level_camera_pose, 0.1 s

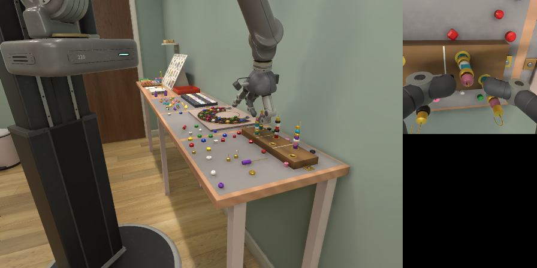R 196 252 788, 2 99 17, -33 -15 93, 29, tips 0 -27 158, 30 123 159, 0 25 160, -30 120 161. Base. Camera 1138, -1 36 93, 100 3 0
R549563447502599517467485593029t500500500i500500500m500500500r500500500 B500500500

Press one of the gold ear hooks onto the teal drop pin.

Rt500499500i500502498r500503497
